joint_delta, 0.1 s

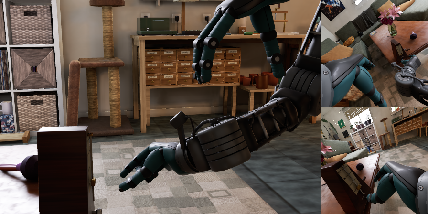R joints 19 -2 -39 72 -52 -87 157, 603 -136 94, 81 -10 -58, -12 -99 1, 27, tips 15 18 125, 15 76 125, 6 43 75, -10 40 66. L joints 20 -5 -30 127 -14 -114 22, 456 58 325, 0 0 -100, -100 0 0, 96, tips 15 12 123, 21 -106 124, 4 -106 125, -13 -107 122. Torso joints 303. Camera 667 531 386, -19 -96 -22, -98 20 0

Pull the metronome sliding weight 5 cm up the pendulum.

R521502490477517501508494t500506500i500495500m500500500r500499500 L501500501499500501500500
